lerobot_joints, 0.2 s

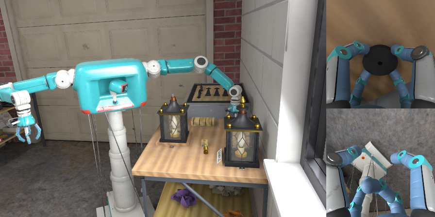R joints -4 84 3 123 -96 92 28, 304 -468 143, 1 1 -100, -100 -6 -1, 15, tips 0 -46 123, 30 0 123, 0 -17 79, -29 0 123. L joints 34 93 -84 59 -53 52 -155, 262 756 13, -1 0 -100, -44 -90 0, 49, tips 0 30 123, 31 0 123, 0 -32 123, -31 0 123. Torso joints 524. Base. Camera 1678 -167 645, -91 28 -30, 31 95 -6
{"right_j1.pos": -4.4, "right_j2.pos": 83.9, "right_j3.pos": 3.5, "right_j4.pos": 122.9, "right_j5.pos": -95.6, "right_j6.pos": 91.5, "right_j7.pos": 27.6, "right_grip.pos": 12, "right_thumb_x.pos": 0.0, "right_thumb_y.pos": -46.3, "right_thumb_z.pos": 123.2, "right_index_x.pos": 29.7, "right_index_y.pos": 0.0, "right_index_z.pos": 123.5, "right_middle_x.pos": 0.0, "right_middle_y.pos": -17.5, "right_middle_z.pos": 79.5, "right_ring_x.pos": -29.4, "right_ring_y.pos": 0.0, "right_ring_z.pos": 123.3, "left_j1.pos": 34.1, "left_j2.pos": 93.2, "left_j3.pos": -83.8, "left_j4.pos": 59.3, "left_j5.pos": -52.5, "left_j6.pos": 51.8, "left_j7.pos": -155.0, "left_grip.pos": 39, "left_thumb_x.pos": 0.0, "left_thumb_y.pos": 30.1, "left_thumb_z.pos": 123.1, "left_index_x.pos": 31.4, "left_index_y.pos": 0.0, "left_index_z.pos": 122.9, "left_middle_x.pos": 0.0, "left_middle_y.pos": -32.4, "left_middle_z.pos": 122.9, "left_ring_x.pos": -31.0, "left_ring_y.pos": 0.0, "left_ring_z.pos": 123.0, "t1.pos": 523.8, "forward.pos": 0.0, "left.pos": 0.0, "turn_left.pos": 0.0}

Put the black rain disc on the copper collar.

{"right_j1.pos": -4.4, "right_j2.pos": 83.9, "right_j3.pos": 3.5, "right_j4.pos": 122.9, "right_j5.pos": -95.6, "right_j6.pos": 91.5, "right_j7.pos": 27.6, "right_grip.pos": 12, "right_thumb_x.pos": 0.0, "right_thumb_y.pos": -46.7, "right_thumb_z.pos": 122.6, "right_index_x.pos": 29.9, "right_index_y.pos": 0.0, "right_index_z.pos": 123.4, "right_middle_x.pos": 0.0, "right_middle_y.pos": -17.6, "right_middle_z.pos": 79.4, "right_ring_x.pos": -29.5, "right_ring_y.pos": 0.0, "right_ring_z.pos": 123.2, "left_j1.pos": 34.3, "left_j2.pos": 93.5, "left_j3.pos": -83.7, "left_j4.pos": 59.5, "left_j5.pos": -52.7, "left_j6.pos": 52.0, "left_j7.pos": -154.9, "left_grip.pos": 25, "left_thumb_x.pos": 0.0, "left_thumb_y.pos": 11.6, "left_thumb_z.pos": 116.2, "left_index_x.pos": 6.9, "left_index_y.pos": 0.0, "left_index_z.pos": 112.9, "left_middle_x.pos": 0.0, "left_middle_y.pos": -6.9, "left_middle_z.pos": 112.9, "left_ring_x.pos": -7.5, "left_ring_y.pos": 0.0, "left_ring_z.pos": 113.1, "t1.pos": 523.9, "forward.pos": 0.1, "left.pos": 0.0, "turn_left.pos": 0.0}
